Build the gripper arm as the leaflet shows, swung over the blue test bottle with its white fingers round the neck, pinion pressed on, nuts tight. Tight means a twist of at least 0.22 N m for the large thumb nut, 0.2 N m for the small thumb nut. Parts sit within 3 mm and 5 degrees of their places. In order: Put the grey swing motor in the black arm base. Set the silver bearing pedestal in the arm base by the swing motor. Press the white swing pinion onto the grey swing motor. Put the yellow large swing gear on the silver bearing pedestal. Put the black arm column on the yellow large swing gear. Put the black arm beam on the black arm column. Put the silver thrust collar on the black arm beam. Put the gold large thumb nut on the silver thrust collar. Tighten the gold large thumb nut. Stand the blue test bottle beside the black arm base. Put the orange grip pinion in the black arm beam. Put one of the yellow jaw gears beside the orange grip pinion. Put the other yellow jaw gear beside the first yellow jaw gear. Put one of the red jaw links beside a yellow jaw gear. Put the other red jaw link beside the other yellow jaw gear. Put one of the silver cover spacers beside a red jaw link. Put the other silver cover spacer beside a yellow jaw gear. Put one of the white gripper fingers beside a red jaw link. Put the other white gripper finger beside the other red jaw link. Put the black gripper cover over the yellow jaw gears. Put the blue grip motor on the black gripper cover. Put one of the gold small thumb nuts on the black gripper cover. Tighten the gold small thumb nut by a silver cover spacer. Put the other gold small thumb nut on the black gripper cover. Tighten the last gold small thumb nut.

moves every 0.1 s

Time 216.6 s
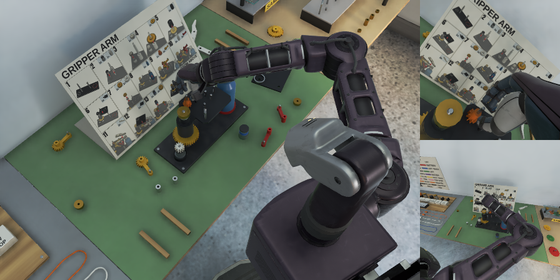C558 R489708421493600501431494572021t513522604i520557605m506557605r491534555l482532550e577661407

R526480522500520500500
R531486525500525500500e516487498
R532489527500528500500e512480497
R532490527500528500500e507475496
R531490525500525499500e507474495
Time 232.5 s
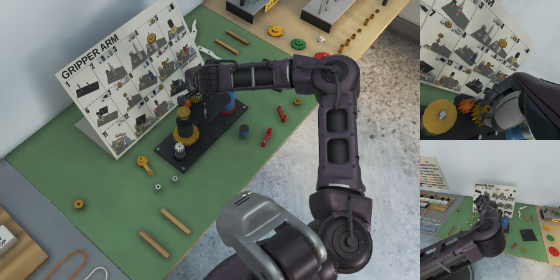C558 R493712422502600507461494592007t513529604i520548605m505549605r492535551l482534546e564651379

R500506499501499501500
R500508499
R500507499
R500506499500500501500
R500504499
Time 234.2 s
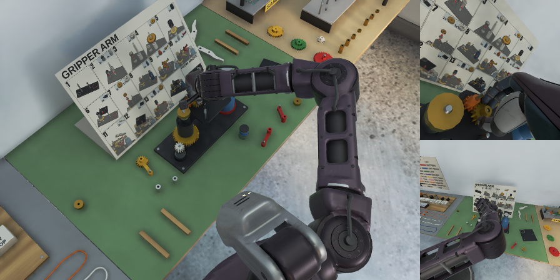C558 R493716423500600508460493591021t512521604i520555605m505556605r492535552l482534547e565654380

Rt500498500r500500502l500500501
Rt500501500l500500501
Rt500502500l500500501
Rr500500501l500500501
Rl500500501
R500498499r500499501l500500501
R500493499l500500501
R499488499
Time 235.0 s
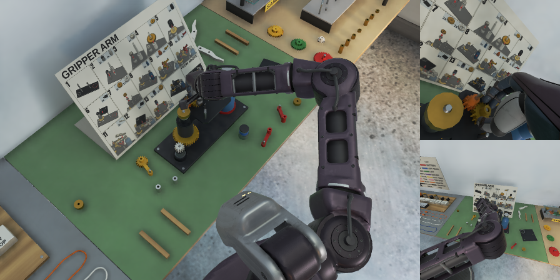C558 R493715422500600508460493591021t512522604i520556605m505556605r492534555l482534549e565653380

R499486499l501499501
R500488499
R500493498
hold
R499499499
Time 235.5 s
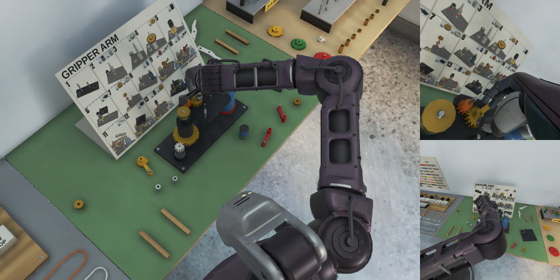C558 R493711422500600508460493591021t512522604i520556605m505556605r492534555l482533550e566651379

hold
hold
R500495498e500494500
R500488498e500486500
R499480499e500480500
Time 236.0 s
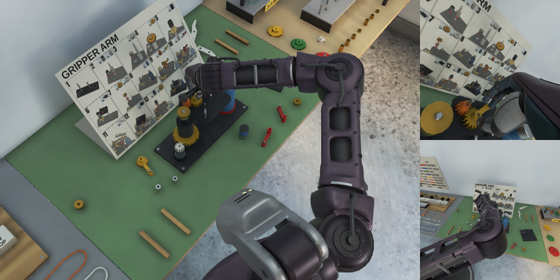C558 R493708422500600508460493591021t512522604i520556605m505556605r492534555l482533550e566648379

R499475499e500476500
R500471499e501474499
R500473498e502476499
R500476498e501479500
R500478499e500479500
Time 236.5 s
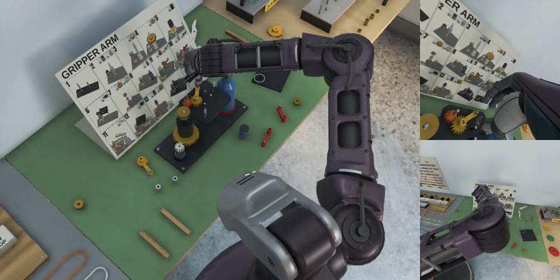C558 R493695422500600508460493591021t512522604i520556605m505556605r492534555l482533550e566636379

R500480499e500480500
R499480499e500481500
R499482499e500482500
R499487499e500484501
hold
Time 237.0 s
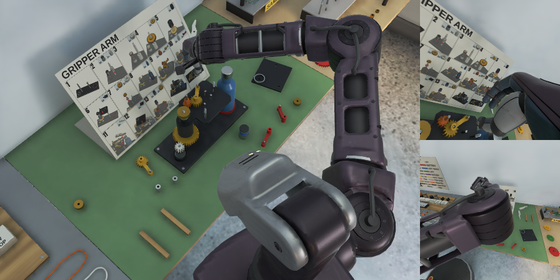C558 R493685423500600508460493591021t512522604i520556605m505556605r492534555l482533550e566626379

R500499498
hold
hold
hold
R492507493500499500500
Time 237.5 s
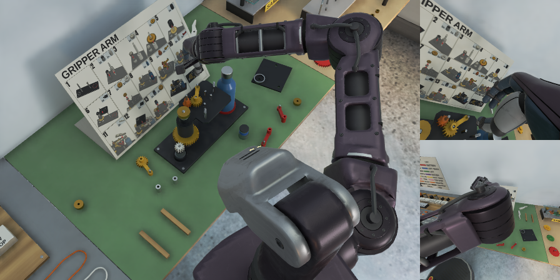C558 R493686422500600508460493591021t512522604i520556605m505556605r492534555l482533550e566625379

R484517487
R477525482499498500500
R474529479499498500500
R471532477498497500500e473515502
R469534475498497500500
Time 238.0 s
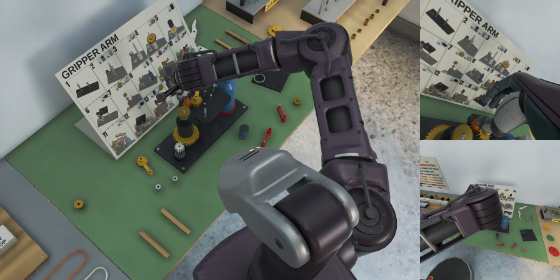C558 R479701412500600505456495590021t512522604i520556605m505556605r492534555l482533550e555632381

R469536474498496500500
R469535475499496500500
R469535475498496500500
R469535475498496500500e468525493
R470535476499497500500e467524490
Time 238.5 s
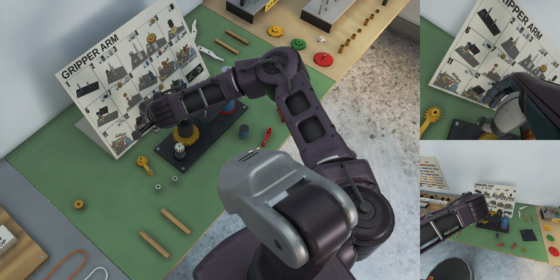C558 R463720400500600502450499586021t512522604i520556605m505556605r492534555l482533550e538645379

R472535477499497500500e469525488
R476533480e474525487
R483530485499499501500e480523488
R491526492500499501500
R497521497
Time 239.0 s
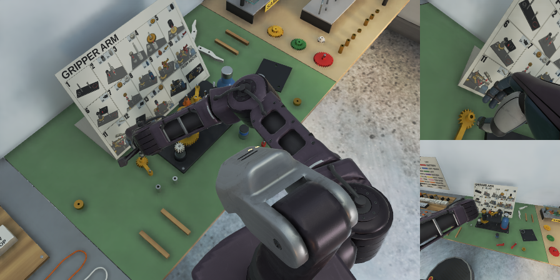C558 R454737392500600500447500585021t512522604i520556605m505556605r492534555l482533550e525657373

R499511499
R500503499500500500500
hold
hold
R500507499
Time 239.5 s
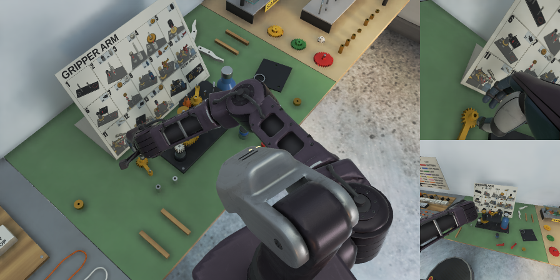C558 R453739392500600500447500585021t512522604i520556605m505556605r492534555l482533550e524660372

R500515499
R499518498
R499517498
R500513499e500514495
R500509499e502513496
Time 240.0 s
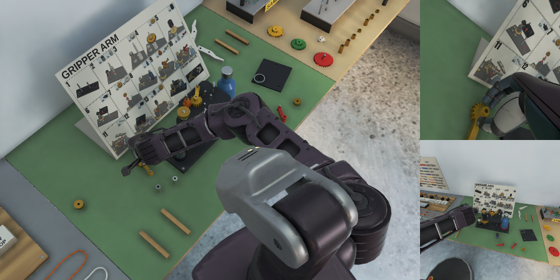C558 R453748392500600500447500585021t512522604i520556605m505556605r492534555l482533550e523667369

R501505499
hold
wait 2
Rt500504500i499495500m500495500
hold
Rt500504500i500495500m500495500
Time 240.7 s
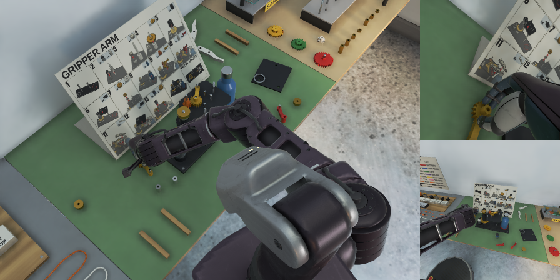C558 R453749392500600500447500585015t513524604i520552605m505553605r492534555l482533550e524668369

Rt500503500i500497500m500496500
Rt500503500i500498500
Rt500502500i500499500m501500500
Rt500503499i500497499m500498499
Rt501508498i499495499m500496498r500500498l500500498
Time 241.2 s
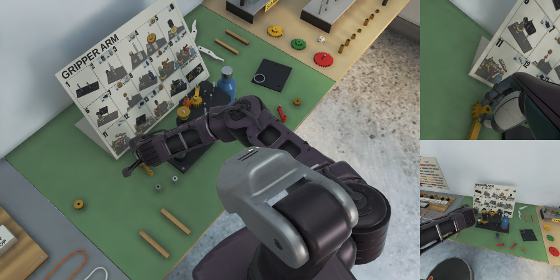C558 R453749392500600500447500585009t513527604i520549605m505550605r492534555l482533550e524668369

Rt501510497i499494498m499494497
Rr500500497
Rt501510497i499494498m500494498l501500498
Rr500500498
Rr500500498l501500498
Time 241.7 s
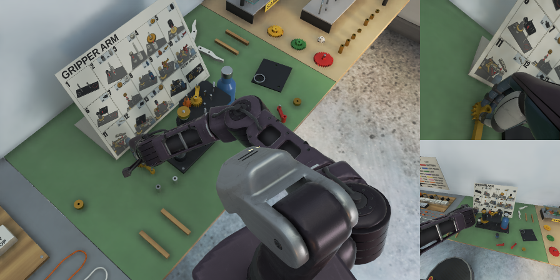C558 R453749392500600500447500585006t513529604i520548605m505548605r492534552l483533547e524668369

Rm500496498r500500498l500500498
Rt501509497i499495498r500500498
R500492499t501507498i499496499m500497499r500500498l500500498
R499479499r500501498l500501499
R500466500i499497499l500501499
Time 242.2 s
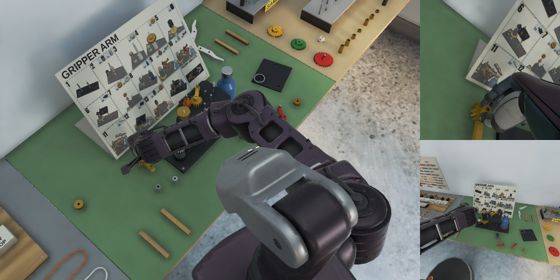C558 R453743392500600500447500585006t512529604i520548605m505548605r492534549l482533544e525666370

R500456499t501506499e508470514
R500450499t501505499m500498499r499501499l500501500e507466513
R499446499t501504499i499497499r499501500e508465511
R500444499500496500500t501503499i500498500l500500501e510464510
R503445500500489500500t501502499i500499499m500499499r500500502e516462510
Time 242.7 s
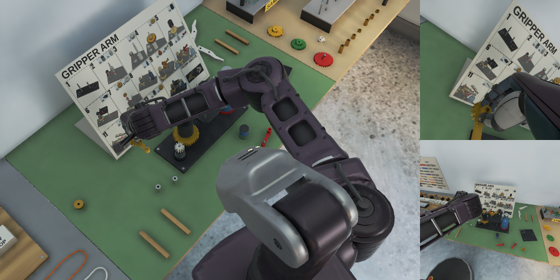C558 R454716392499600501443499582007t513528604i520548606m506548605r491535549l482534544e530649377

R511449505500483500500i500499499r500500502l500499502
R524458513500478500500t501502499m499500500r500500503l500499502
R536471519499474499500t501506499i499498500m500498500
R544485524499471499500t501510497i499495499m500496499r500500499l501500500
R546495525499471500500t501511497i499494498m500495498l501501498
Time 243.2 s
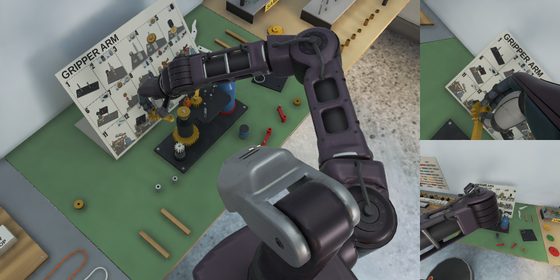C558 R470700401500600500413500550006t513529604i520548606m505548605r491535551l482533546e551635381

R545498525500473501500i499493498m499494498
R544499525500474501500t501507498i499495498m499496498r500501498
R546501526500475500500t501505499i499496499m500497499l500501499
R543504523500478500500t501504499i499497499m500498499
R537510519500482501500t500503499i499498499m500499499r500500501l500500501
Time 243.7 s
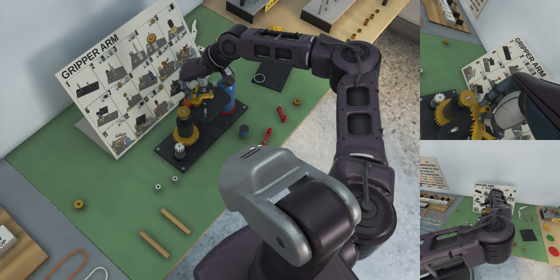C558 R494701415499600499400499508006t513528604i520547605m505547605r492536548l482535544e571642380

R526515513501488500500t500503499m500499500r500499502l500499502
R513519506t500502499i499499499m501500500r500499503
R503517501t501504499l500499502
R499509499t501505499i500498500m500498499
Rt501508498i499496499m499496498l501500500
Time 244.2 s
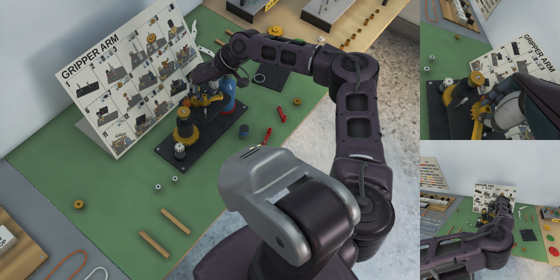C558 R499708418499600500400499501007t513529604i520548605m505548605r492535552l482533547e572648379

Rt501508498i499495499r500500498l501501498
Rt501506498
R499500498t501504499i499496499m500498499
R499502498501500501500t500503499i500497499
R500503498501501501500m501499500l500500501e501499501
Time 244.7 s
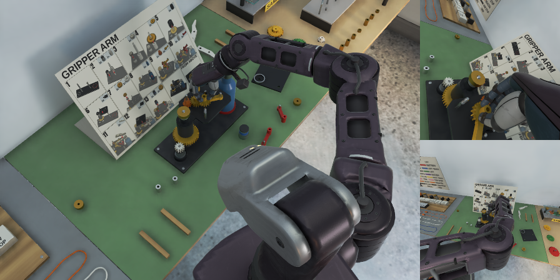C558 R499709417499600501400499501006t513528604i520547606m505548605r492535550l482534545e572649379

R501503498501502501500t500503499i500498499r500500501
R500502498r500500502l500499502
R500502499501501501500t501502500i499499500
R499502499
Rt501503499r500500501l500500501
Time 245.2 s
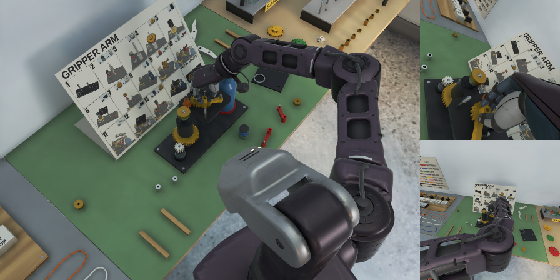C558 R499711417497600502400497503007t513527605i520548606m506548606r492535552l482533547e573648379

R500501499
R500502499t500502499
Rr500500501l501500501
hold
Rt500503499
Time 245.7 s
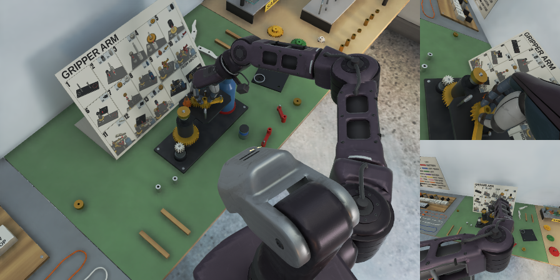C558 R499712417497600502400497503008t513527604i520548606m506548605r492535553l482533548e573649379

Ri500498499
Rt500504499
Rt501505499r500500499l500500499
R500501498t501507499i499497499m499497499
R500504498r500500498l500500498
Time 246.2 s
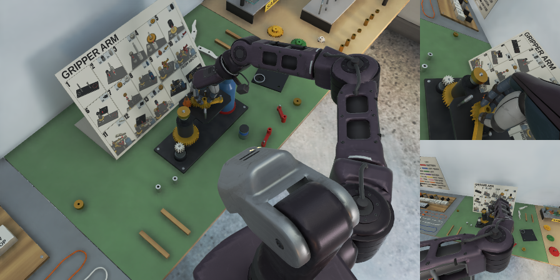C558 R499712417497600502400497503006t513529604i520548605m505548606r492535552l482533547e573649379

R500506499499500500500t501505499r500500498
R499507499t500504499m500498499
R499507499499500501500t500502499i500498499m500499499
R499505499
R499503498t500502500i500499500r500500501l500500501
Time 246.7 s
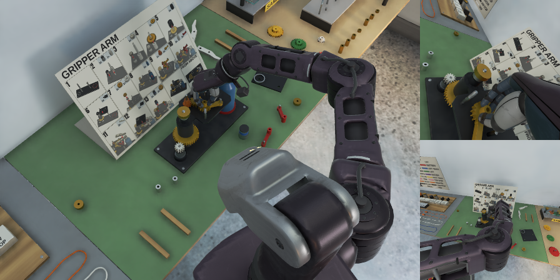C558 R499716418496600500400496503007t513528604i520547605m505548605r492534551l482533546e572652379

R499502498r500500502
Rt501505499i499498500r500500501
R500499499t501504499i499498499
Rt501503499
Rt500501499i500499499m500499500
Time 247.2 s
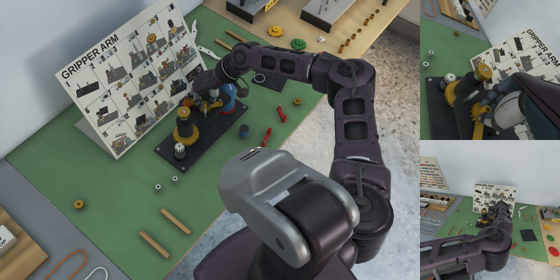C558 R499716417496600500400496503007t513528605i520548605m505548605r492534552l482533547e572652379

Rt500501500i500499500m500499500
Rt500499500i500501500m500501500
Rt500497500i500503500m500504499
Rt500495500i500507500m500506500
Rt500494500i500508500m500508500r500500502l500500501
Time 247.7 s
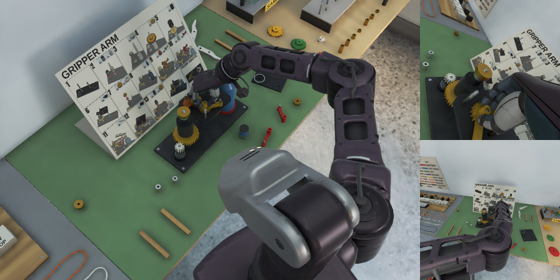C558 R499716417496600500400496503016t513524605i520553605m505552605r492534552l482533547e572652379

Rt500497500m500505500l500499502
Ri500502500
Rr500500502l500500501
Rl500500501
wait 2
R502489499500502500500
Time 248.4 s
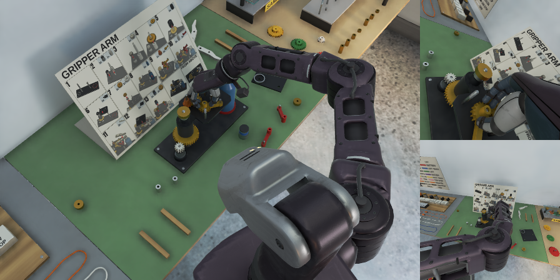C558 R499716417496600500400496503021t513522605i520556605m505556605r492534555l482533550e572652379

R505480499500504500500
R514481498500510500500
R523488498500516499500
R529493499500522499500e530481491
R529497499500525500500e527480491
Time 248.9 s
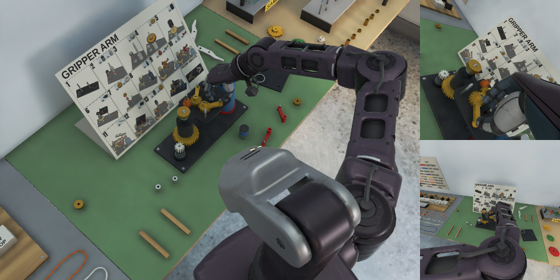C558 R510709418497600501405497531021t513522605i520556605m505556605r492534555l482533550e583644376

R528498498500527500500e525484490
R527499498499528500500
R525499499499529500500
R524500499499529499500
R524499500500529499500
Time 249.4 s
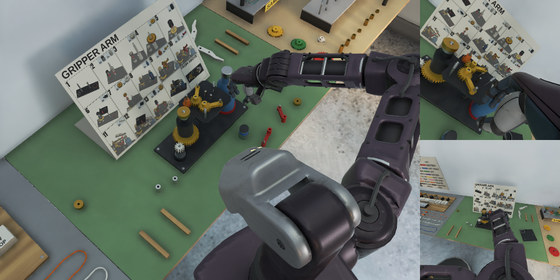C558 R524709417499600501433498574021t513522605i520556605m505556605r492534555l482533550e595640371

R524499500500529499500
R524500499499529500500
R524500499499529500500
R524502499500528499500
R524505499500528499500
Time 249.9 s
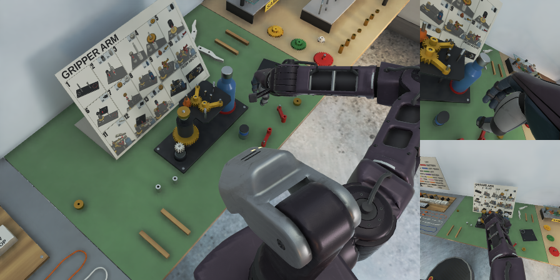C558 R538709417500600501479499598021t513522605i520556605m505556605r492534555l482533550e601643367

R523510500500528500500e500502500
R522516500499528500500
R517521499499526500500
R512526499500523499500
R506529499500518499500
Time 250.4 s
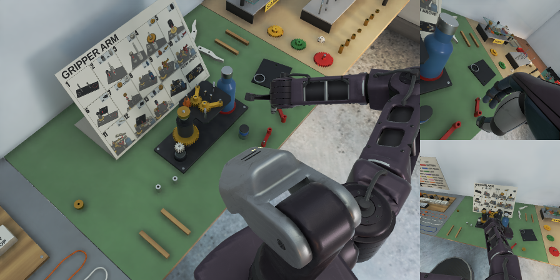C558 R547720417500600501526499597021t513522605i520556605m505556605r492534555l482533550e598646368

R502531499500513500500
R500533499500506500500
R500534499e487513505
R500529499
R499521499
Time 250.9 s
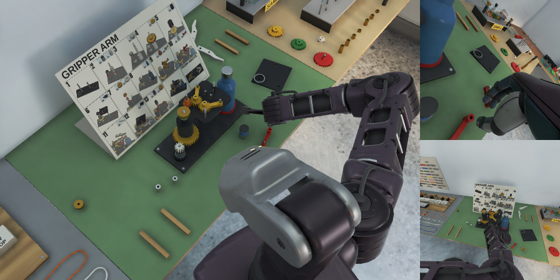C558 R547737417500600500534500594021t513522605i520556605m505556605r492534555l482533550e591653371

R499511498
hold
hold
R500508499500501500500
R499516499
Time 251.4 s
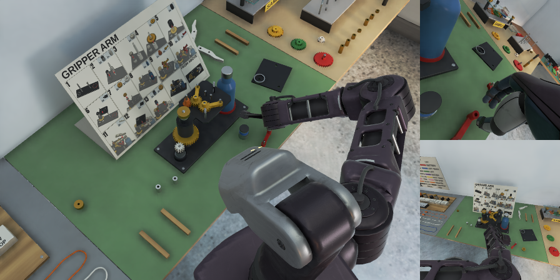C558 R548741417500600500534500594021t513522605i520556605m505556605r492534555l482533550e589656372

R499519499500501500500
R499517499
R499513499
R500509499
hold
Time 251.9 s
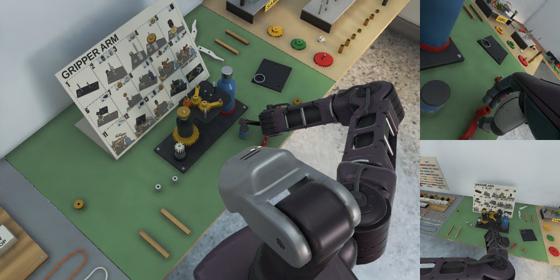C558 R547749417500600500535500594021t513522605i520556605m505556605r492534555l482533550e586661372

hold
R499499499t500501500
hold
Rt500505500i500494500m500496501
Rt500505500
Rt500505500i500494500m500495500
Rt500501499i500498499m500499499
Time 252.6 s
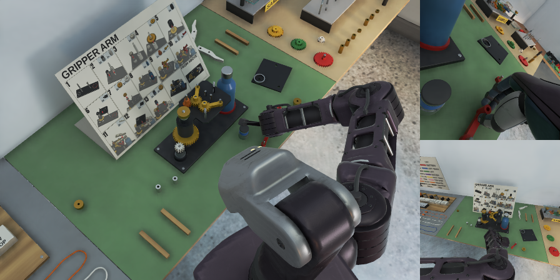C558 R547749417500600500535500594011t513527605i520550606m505552605r492534555l482533550e586661372

Rt500506499i499496499m500497499r500500499
Rt501510497i499494498m500495498r500500497l501501498
Rt501508498i499495499m500496499
Rt501505499i499496499
Rt500505498r500500498l500500498
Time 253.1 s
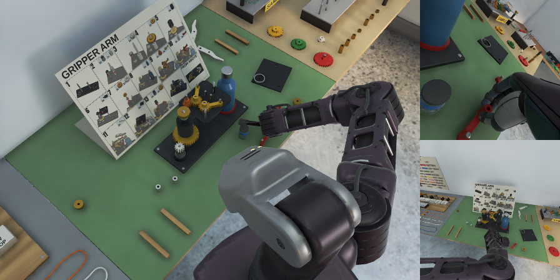C558 R547749417500600500535500594007t513529604i520549605m505549605r492534552l482534548e586661372

Ri499496498r500500498
Rt500507498i499495498m500497499r500500498l500500498
R500497499r499500498l500500498
R500486499
R499472499r500501498l500501498e510483500
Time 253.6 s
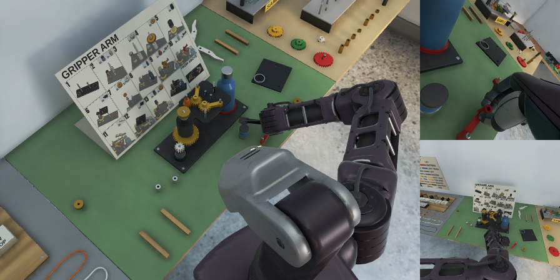C558 R547745417500600500535500594006t513530604i520548605m505549605r491534549l482534545e587660372

R499459499e514477499
R499452499e516477497
R500451499500499500500t501509498i499495499m500497499r500501499l500501499e519477494
R500453499500496500500t501510497i499494499m500496499e518479493
R499461500500489500500i499494498m500496498r499501499
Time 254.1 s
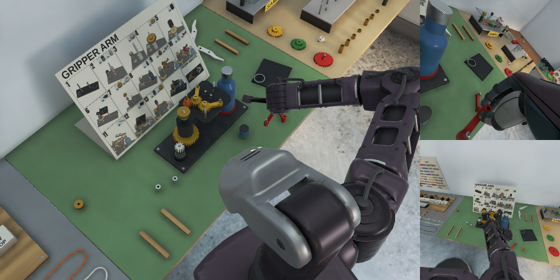C558 R547720417500600501530499595005t513530604i520549606m505549605r492536548l482535543e595648370

R498470500500482500500t500508497i499495498
R495474500500476500500t500505498i499496498m500498499
R492475500500472500500t500502499i500498499m501500500r500500501l500499501
R488478501500470500500r500499502l501499502
R485482502500470501500t500506498i499496499m500498499
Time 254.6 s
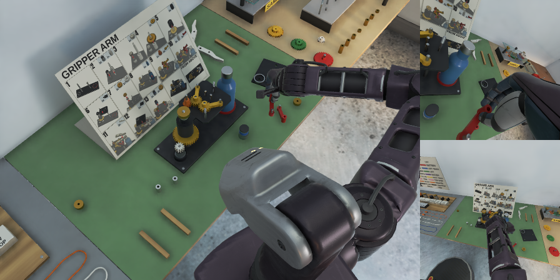C558 R543708418499600500483499599007t513529604i520548605m506549605r491535549l482534544e604642364

R483486503499469501500t500508498
R481490503500469501500t501509497i499495498m499496498r500500499l500500499
R480494503500470500500t501510497i499494498r500501498e494494506
R480496503500470500500e490493509
R480497503500470501500m500496499l500501499
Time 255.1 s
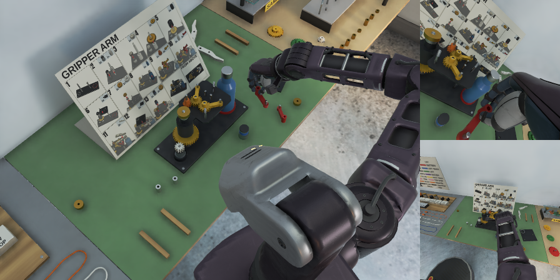C558 R533704420499600499433500574005t513530604i520548605m505549604r491536548l482534543e602639365

R480499502500469501500
R479499503500469500500r500500499
R479500503500469500500
R479500502500469500500t501508497
R479500501500469501500t501507498i499495499m500497499
